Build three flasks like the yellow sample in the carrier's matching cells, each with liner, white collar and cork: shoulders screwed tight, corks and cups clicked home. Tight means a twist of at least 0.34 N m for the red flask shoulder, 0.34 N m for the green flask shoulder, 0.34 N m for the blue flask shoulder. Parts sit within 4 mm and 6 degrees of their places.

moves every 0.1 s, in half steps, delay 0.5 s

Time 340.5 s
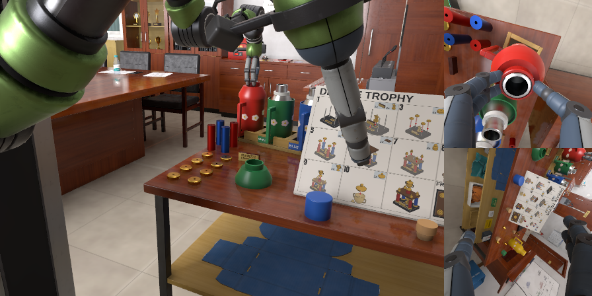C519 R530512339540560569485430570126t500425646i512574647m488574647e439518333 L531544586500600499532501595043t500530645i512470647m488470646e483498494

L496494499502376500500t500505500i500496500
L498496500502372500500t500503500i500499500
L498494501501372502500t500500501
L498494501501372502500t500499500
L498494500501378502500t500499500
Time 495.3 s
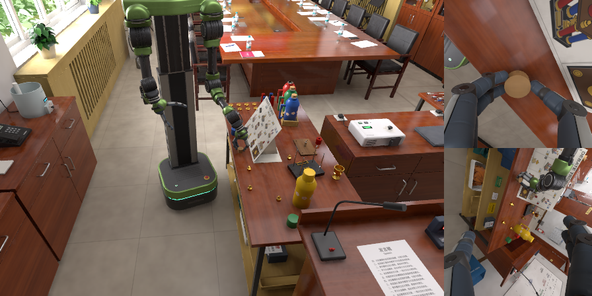C539 R439718591580560503551430550126t500425646i512574647m488574647e385725664 L536799620501600500584499446032t500525646i512477647m488476647e488725708

L501486501500502500500t500477491m500521493
L501462501t500476490i500521492
L499430501i500522492m500522492
L499396501
L499372501t500475489i500523491m500523492
L499358501t500472487i500525490m500525490
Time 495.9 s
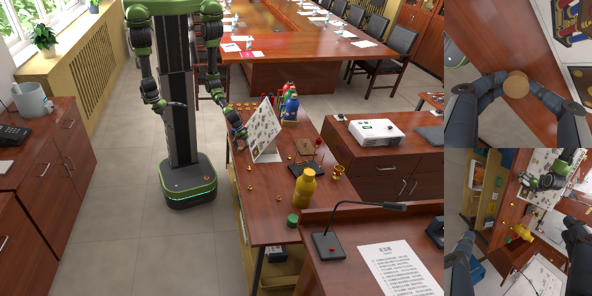C539 R439718591580560503551430550126t500425646i512574647m488574647e385725664 L536799620501600500584500446028t500522644i512478647m488476646e488725708

L499354501t500471486i500526489m500526490
L499352501
L500352503
L503352509
L510354519501496501500
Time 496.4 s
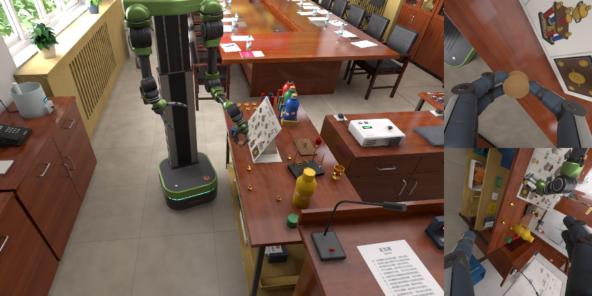C539 R439718591580560503551430550126t500425646i512574647m488574647e385725664 L536784620501600500584499446028t500522644i512478647m488476646e487725709

L522362537501488501500
L537378558500482500500
L556404583500474500500
L568432601500468500500
L576458615501464501500
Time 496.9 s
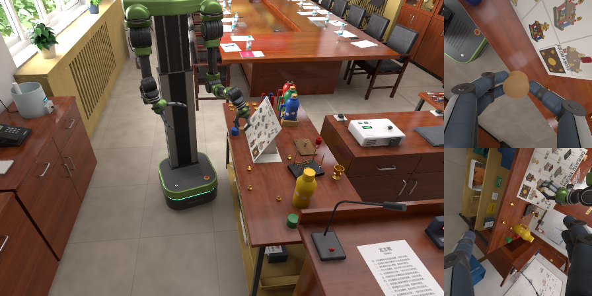C539 R439718591580560503551430550126t500425646i512574647m488574647e385725664 L536755620501600500584499446028t500521644i512478646m488476646e488725706

L581474623501462501500
L582484624503460500500
L583488625501460499500
L583492625501460499500
L583492625501460499500
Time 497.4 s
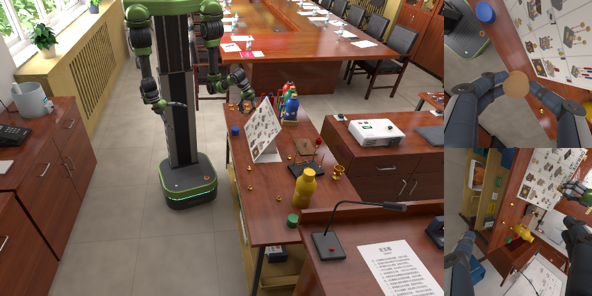C539 R439718591580560503551430550126t500425646i512574647m488574647e385725664 L544731632501600499590499457028t500521644i512478646m488476646e492725701

L583492625501460499500
L583490625501460499500
L583490625501460499500
L583490625503460500500
L583490625504460499500t500472488
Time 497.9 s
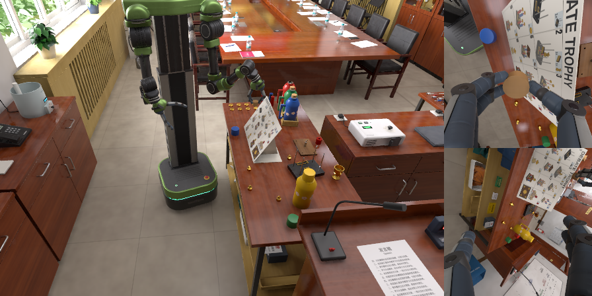C539 R439718591580560503551430550126t500425646i512574647m488574647e385725664 L560727656500600499598500482028t500521644i512478646m488476646e493725705

L583490625504460499500
L583490625503460497500
L583490625501460499500
L585490627501460499500
L583490628501460499500
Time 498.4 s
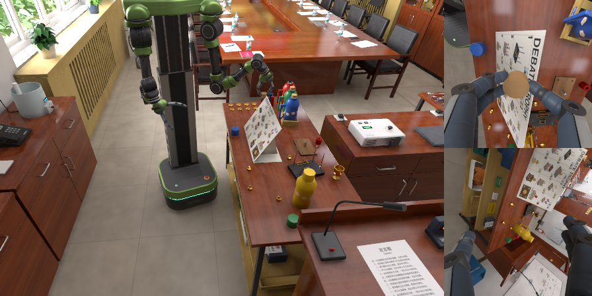C539 R439718591580560503551430550126t500425646i512574647m488574647e385725664 L577725681500600499600500510028t500521644i512478646m488476646e498724705

L582490627501460499500
L582490627501460499500
L581490625501460499500
L582490627501460499500
L581488625503460497500
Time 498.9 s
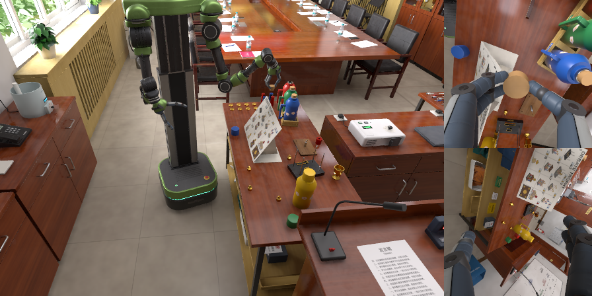C539 R439718591580560503551430550126t500425646i512574647m488574647e385725664 L594723705500600500593500536028t500522644i512478646m488477646e512722707

L581488625503460497500
L581488625503460497500
L582490624501462499500
L581492625501462499500
L579502624501462499500
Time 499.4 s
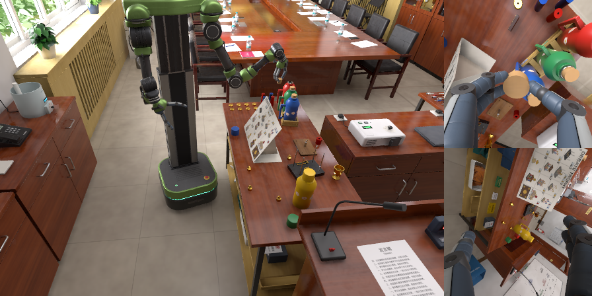C539 R439718591580560503551430550126t500425646i512574647m488574647e385725664 L612722730499600500580500561028t500522644i512478646m488477646e528716714

L576520621501462499500
L569548608500466497500
L556580588501472496500
L539600563503480497500
L521596536503488497500
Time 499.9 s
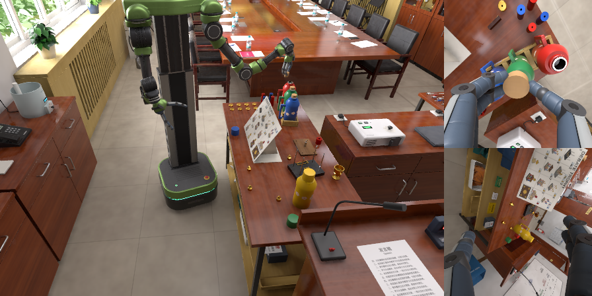C539 R439718591580560503551430550126t500425646i512574647m488574647e385725664 L629720755499600501560500580028t500522644i512478646m488477646e544704724

L508576517
L501544507
hold
L499506501
hold
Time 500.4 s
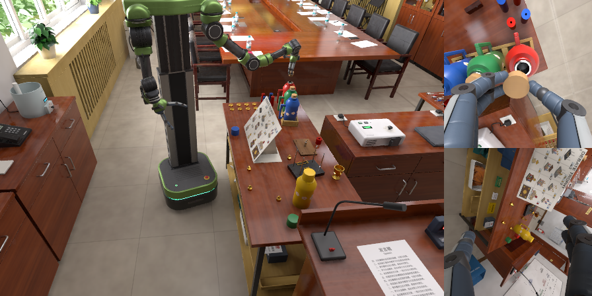C539 R439718591580560503551430550126t500425646i512574647m488574647e385725664 L642730776499600501541500591028t500522644i512478646m488477646e555692733

hold
L499502501494500500500
L499504501490500501500
L499506501489500503500i500527488m500527489
L499506501493500501500
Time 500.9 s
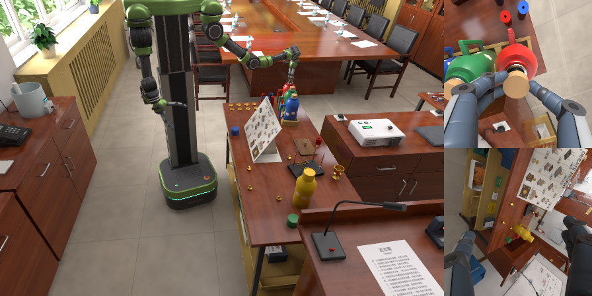C539 R439718591580560503551430550126t500425646i512574647m488574647e385725664 L644740778500600501539499592028t500522644i512478646m488477646e555691733

L497512500
L496516501
L496520501
L496522501
L497518500
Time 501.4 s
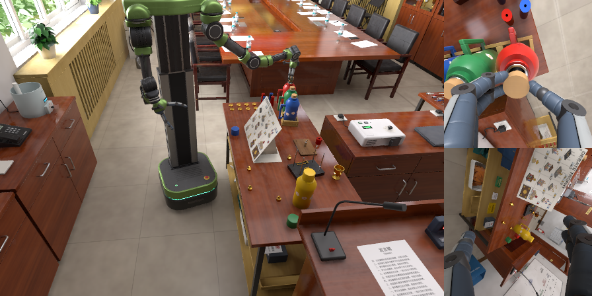C539 R439718591580560503551430550126t500425646i512574647m488574647e385725664 L644741778500600498539502592028t500522644i512478646m488477646e556690735

L497514500
L497508500
hold
hold
hold
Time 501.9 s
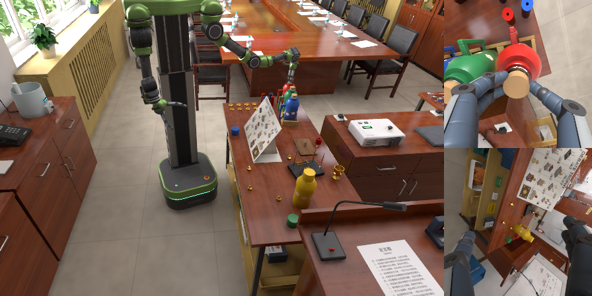C539 R439718591580560503551430550126t500425646i512574647m488574647e385725664 L644745778499600496539504592027t500522644i512478646m488477646e556690735

L499510501
L499518501
L496524501
L496530501
L496532501
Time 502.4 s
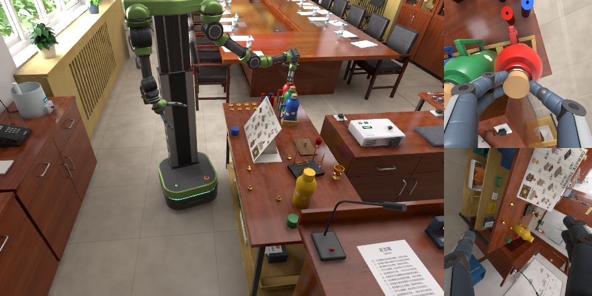C539 R439718591580560503551430550126t500425646i512574647m488574647e385725664 L644747778499600496539504592027t500522644i512478646m488477646e556690735

L497528500t500470486i500524491m500525491
L497518500
L496508499
L497496500
L497488500
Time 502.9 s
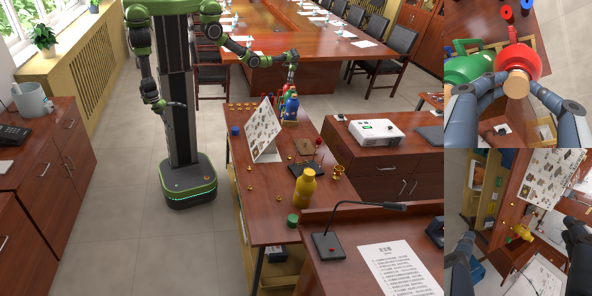C539 R439718591580560503551430550126t500425646i512574647m488574647e385725664 L644747778500600497539503592027t500522644i512478646m488477646e556689735

L497488500
hold
hold
hold
hold
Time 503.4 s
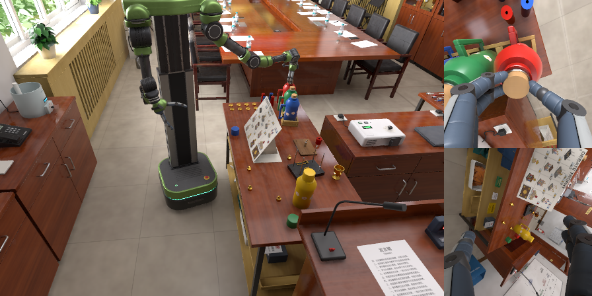C539 R439718591580560503551430550126t500425646i512574647m488574647e385725664 L644747778499600496539504592027t500521644i512478646m488476646e556689735

hold
L499500501t500473488i500523491m500523491
L499502501t500488496i500511497m500511497
Lt500501500i500499500m500499500
L496498501t500502500i500498500m500498500
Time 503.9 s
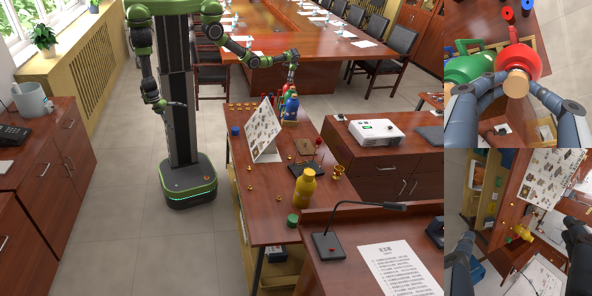C539 R439718591580560503551430550126t500425646i512574647m488574647e385725664 L644746778499600496539504592028t500521644i512477646m488476646e556690735

L496496501t500502500i500497500m500497500
L496492501t500503500i500497500m500497500
L497466500t500510501i500490500m500491500
L497440500503500500500t500519501i500483500m500484500
L497426500504500499500t500522501i500479500m500480500
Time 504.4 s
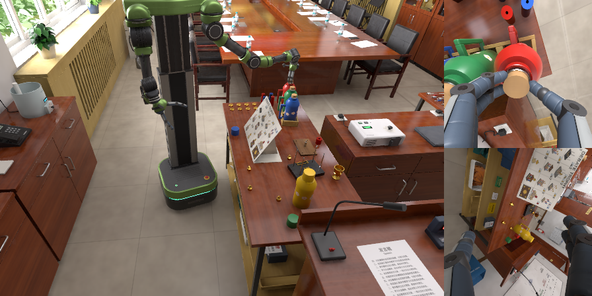C539 R439718591580560503551430550126t500425646i512574647m488574647e385725664 L644747778499600496539504592031t500523644i512476647m488475647e556690735

L497430500507500499500m500485500
L496452501
L497474500
hold
hold
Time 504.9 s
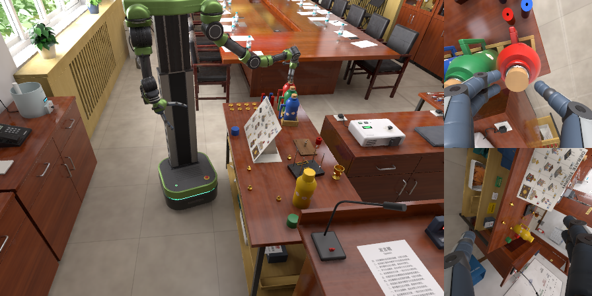C539 R439718591580560503551430550126t500425646i512574647m488574647e385725664 L644741778500600497539503592057t500537645i512464647m488463647e556690735

hold
hold
hold
L496498501
L494496503
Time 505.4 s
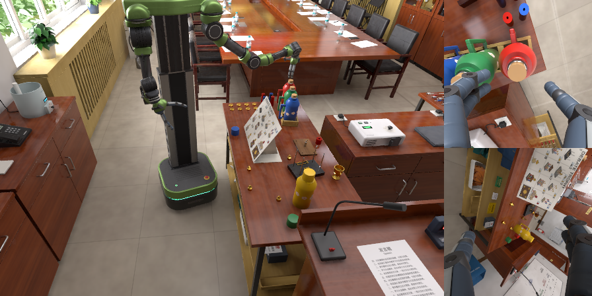C539 R439718591580560503551430550126t500425646i512574647m488574647e385725664 L644734778500600500539500592080t500549646i512452647m488452647e556690734

hold
hold
L496498501
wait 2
L497498500 B501500500
B504499499
B508498498
B513498498
B518497497
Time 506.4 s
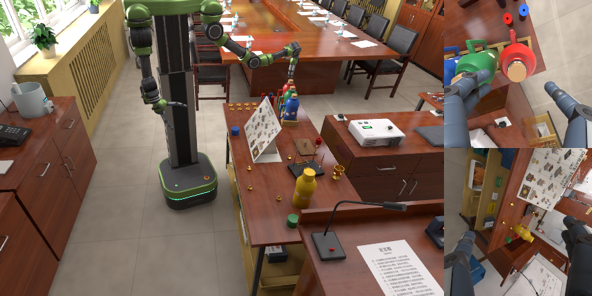C539 R439718591580560503551430550126t500425646i512574647m488574647e385725664 L644734778500600500539500592080t500549646i512452647m488452647e556690734

B524496496
B528495495
B532495495
B536494494
B540493493
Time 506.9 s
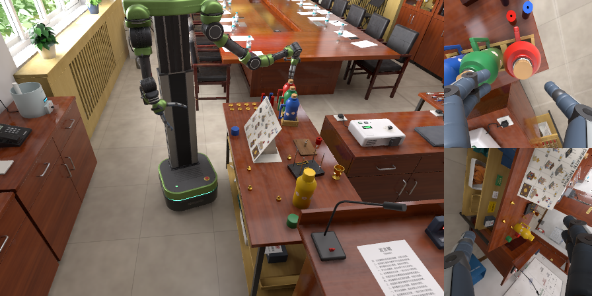C539 R439718588580560502551430550126t500425646i512574647m488574647e386725661 L645733773500600499539501592080t500549646i512452647m488452647e556690731

B544492492
B547491492
B551490491
B554490491
B558490490
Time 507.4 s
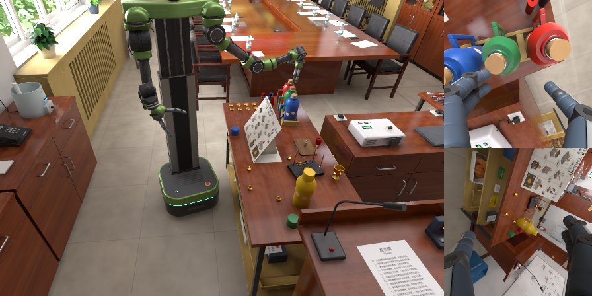C539 R440718572580560501552430549126t500425646i512574647m488574647e388725648 L649734753500600499541500591080t500549646i512452647m488452647e560690714

B560489489
B563488489
B565488489
B567488489
B568487488
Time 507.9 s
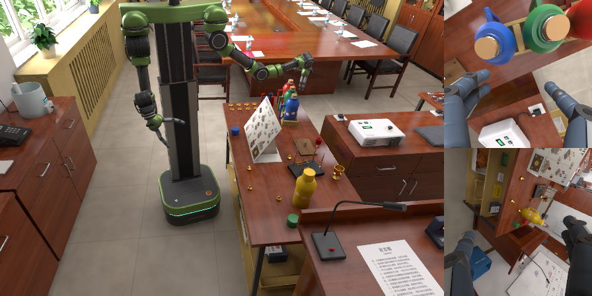C539 R440718546580560498554430547126t500425646i512574647m488574647e390725624 L654733721500600500544500590080t500549646i512452647m488452647e564690685

B570487488
B571487487
B572487487
B572486487
B573487488
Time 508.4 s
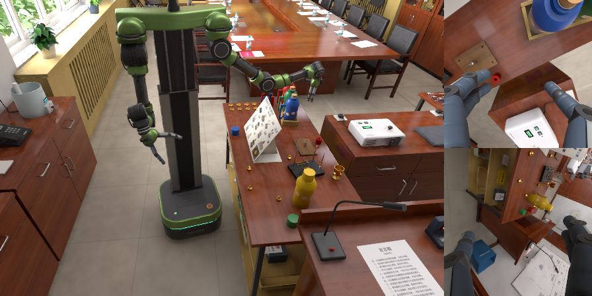C539 R439718512580560495555430545126t500425646i512574647m488574647e392725593 L660733679500600500547500588080t500549646i512452647m488452647e568690647

B572487488
B572487488
B570486487
B570487487
B568488488
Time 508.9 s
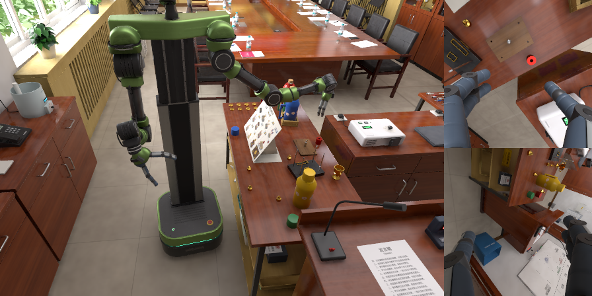C539 R437718475579560492557430542126t500425646i512574647m488574647e393725558 L665734631500600500551500586080t500549646i512452647m488452647e572690605

B566488489
B564488489
B562488489
B560489490
B556490490
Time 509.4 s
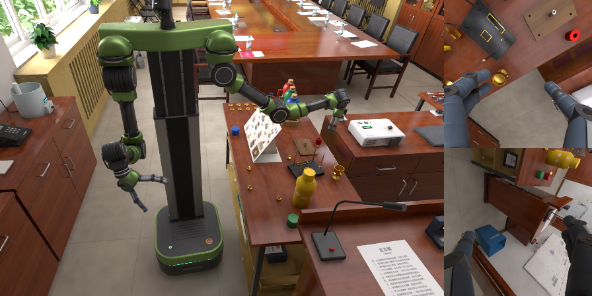C539 R432718439579560488559430540126t500425646i512574647m488574647e393725524 L667733584500600500555500584080t500549646i512452647m488452647e573690562

B553491491
B550491491
B547491492
B543492492
B538493493
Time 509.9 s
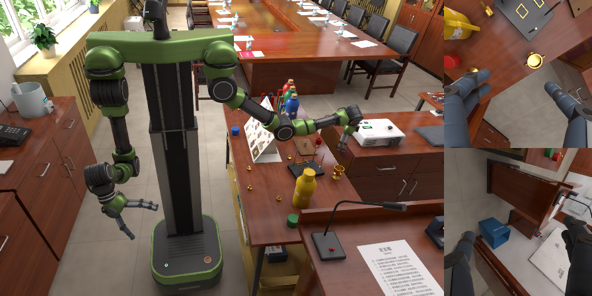C539 R427718406579560485561430537126t500425646i512574647m488574647e391725493 L668733543500600500558500582080t500549646i512452647m488452647e573690524

B534494494
B530495495
B526496496
B521496497
B517497497
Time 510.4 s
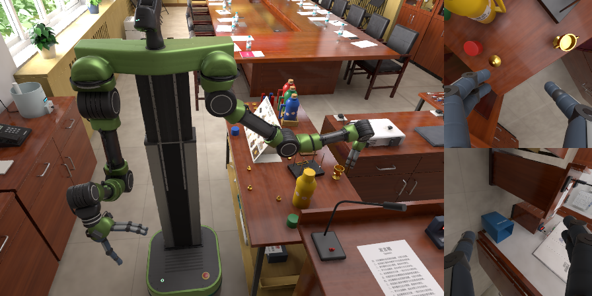C539 R423718382578560483562430535126t500425646i512574647m488574647e389725469 L667733512500600500560500580080t500549646i512452647m488452647e571690494

B512498498
B507499499
hold
hold
hold
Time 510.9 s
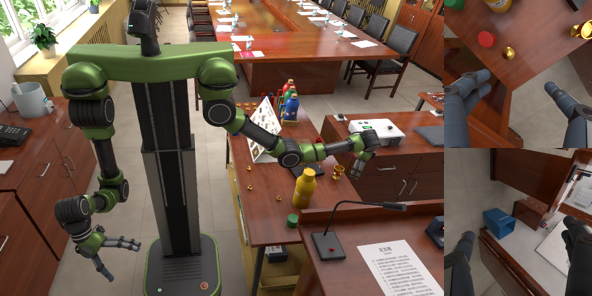C539 R420718369578560482562430534126t500425646i512574647m488574647e387725455 L666734495500600500562500579080t500549646i512452647m488452647e570690477

hold
hold
L479516490500494500500
L461536483500488500500
L438562471500482500500
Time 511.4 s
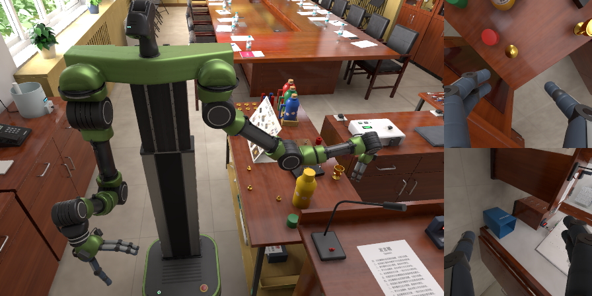C539 R419718367578560481562430534126t500425646i512574647m488574647e387725451 L666734492500600500562500579080t500549646i512452647m488452647e570690473

L424574465500478500500
L417584461500476500500
L416590459500476500500
L420596461500476500500
L427602465500478500500
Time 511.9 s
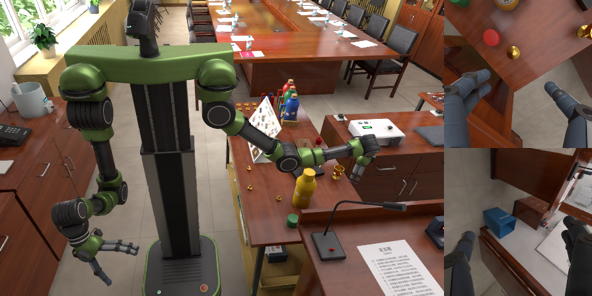C539 R419718366578560481562430534126t500425646i512574647m488574647e387725451 L663737490500600500559500581080t500549646i512452647m488452647e568692472

L437608470500482500500
L448614475500484500500
L459618481
L470616487500492500500
L482596493500496500500
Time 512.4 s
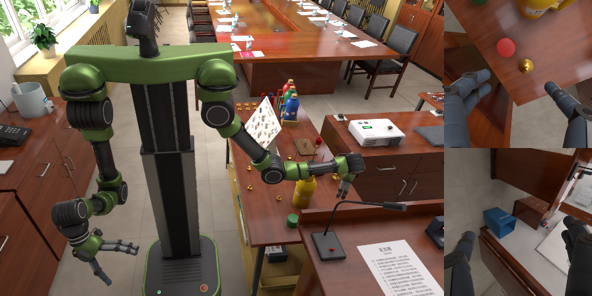C539 R419718366578560481562430534126t500425646i512574647m488574647e387725451 L647755482500600500545500589080t500549646i512452647m488452647e554706468

L489572497
L494542500500498500500
hold
hold
hold
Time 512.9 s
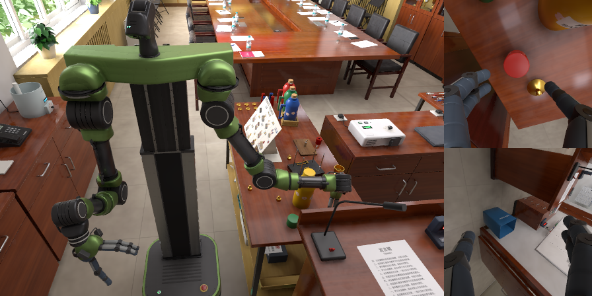C539 R419718367578560481562430534126t500425646i512574647m488574647e387725451 L638778477500600500536500593081t500549646i512452647m488452647e546711466

hold
L497512503t500495500i500505500m500504500
L494528503
L494544503t500495500i500505500m500504500
L496552501t500495500i500505500m500505500
L499548501t500495500i500505500m500505500
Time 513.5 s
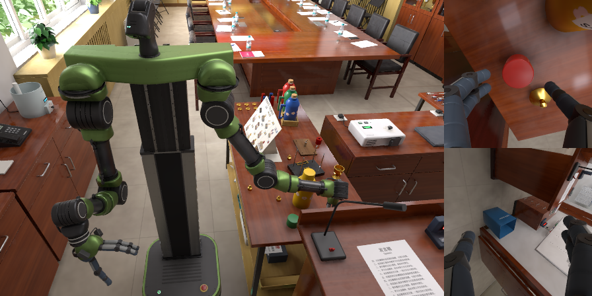C539 R419718367578560481562430534126t500425646i512574647m488574647e387725451 L637786477500600500535500594081t500549646i512452647m488452647e547711465

L499540501t500495500i500505500m500505500
L497524500t500495500i500505500m500505500
L496512501t500495500i500505500m500505500
Lt500495500i500505500m500505500
Lt500495500i500505500m500505500
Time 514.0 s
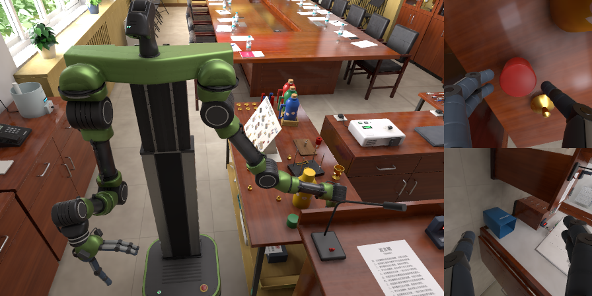C539 R419718367578560481562430534126t500425646i512574647m488574647e387725451 L637793477500600500535500594068t500543646i512458647m488457647e549710465

Lt500499500i500501500m500505500
Lt500493499i500505499m500505499
Lt500480495i500515497m500514497
Lt500468489i500524494m500523494
L500498503t500466487i500526493m500526493
Li500528492m500528492
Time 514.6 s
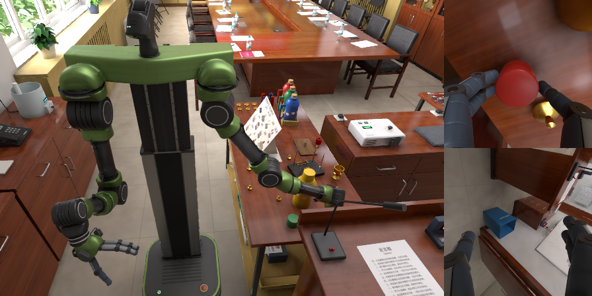C539 R419718366578560481562430534126t500425646i512574647m488574647e387725451 L637798477500600500535500594055t500536646i512464647m488464647e551708465

hold
L499498501
hold
hold
L499496501
L499490501
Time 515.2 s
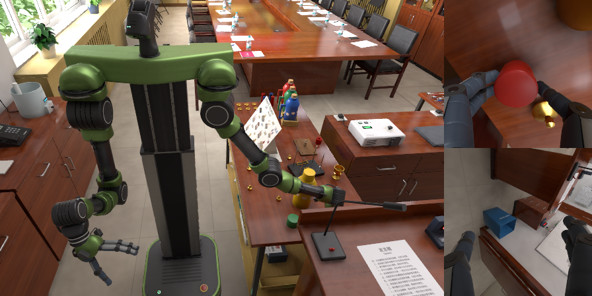C539 R419718367578560481562430534126t500425646i512574647m488574647e387725451 L637798477500600500535500594051t500533644i512465646m488465647e552708465

L499468501
L497442500
L499406501
L497378500
L499358501
L496352501
L496352501
L497352503
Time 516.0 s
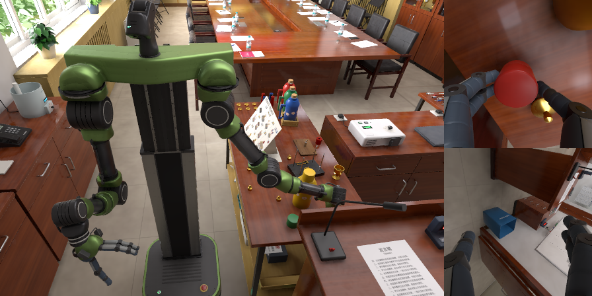C539 R420718366578560481562430534126t500425646i512574647m488574647e387725451 L637794477500600500535500594051t500533644i512465646m488465647e550709465

L499350501
L499350501
L499352501
L499358501
L499378501
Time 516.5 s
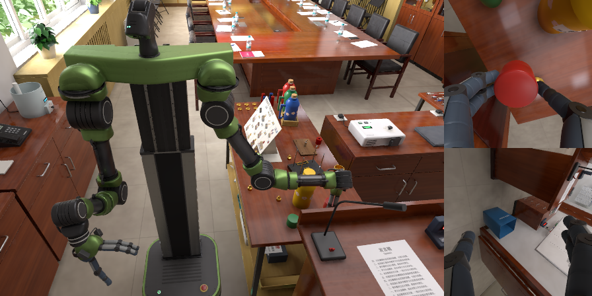C539 R419718367578560481562430534126t500425646i512574647m488574647e387725451 L637767477501600500535500594051t500533644i512465646m488465647e544712466

L497406503
L497444503
L499472501
L499490501
hold
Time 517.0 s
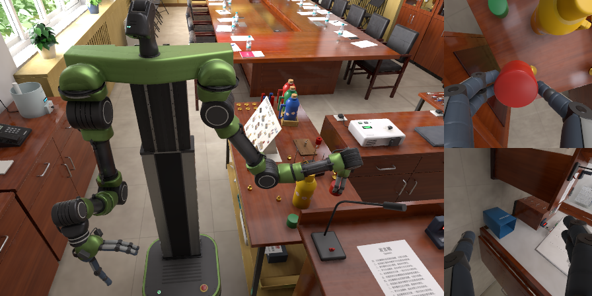C539 R419718366578560481562430534126t500425646i512574647m488574647e387725451 L637738477501600500535500594051t500533644i512465646m488465647e549709465

hold
hold
B498500500
B494500500
B489501500
